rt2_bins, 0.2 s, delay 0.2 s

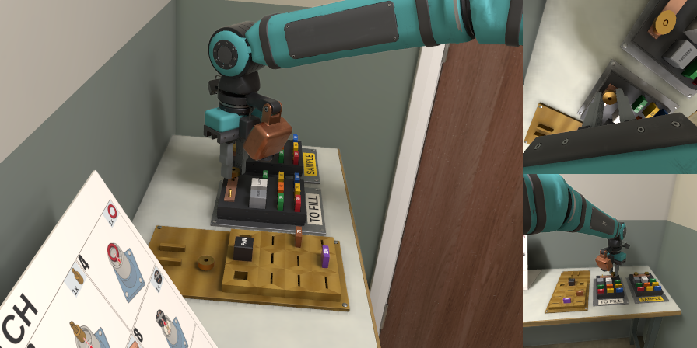R 481 -448 58, 0 1 -100, -88 -48 0, 23. Camera 710 424 521, -27 -84 -46, -96 27 7

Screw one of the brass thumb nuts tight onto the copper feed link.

0 128 128 128 128 128 128 255
